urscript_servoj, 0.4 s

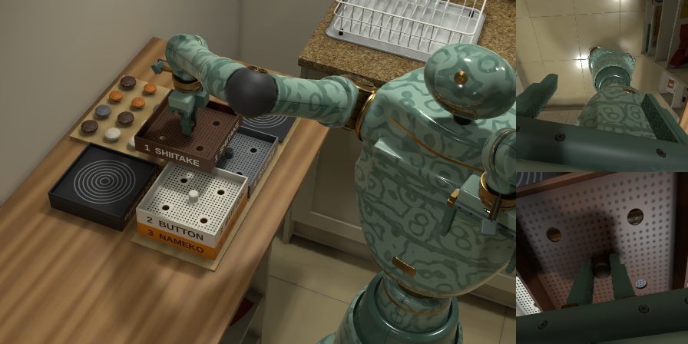R joints 128 8 96 116 -91 -82 -22, 226 -565 164, -1 0 -100, -95 -30 1, 21. L joints 138 41 -81 114 -97 136 -149, 309 162 377, 0 0 -100, 0 -100 0, 110. Torso joints 332. Base. Camera 1183 330 1327, -57 -41 -71, -62 78 5
servoj([2.2260, 0.1317, 1.6700, 2.0258, -1.5939, -1.4291, -0.3755]) # right
rq_move(206) # right
servoj([2.4108, 0.7242, -1.4158, 1.9945, -1.6851, 2.3812, -2.5961]) # left
rq_move(0) # left
set_torso([0.332])
set_base([0.000, 0.000, 0.0000])

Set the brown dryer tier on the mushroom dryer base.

servoj([2.1821, 0.2279, 1.7669, 1.6157, -1.6105, -1.5068, -0.0291]) # right
rq_move(223) # right
servoj([2.4133, 0.7233, -1.4159, 1.9927, -1.6848, 2.3835, -2.5977]) # left
set_base([0.000, 0.000, 0.0006])
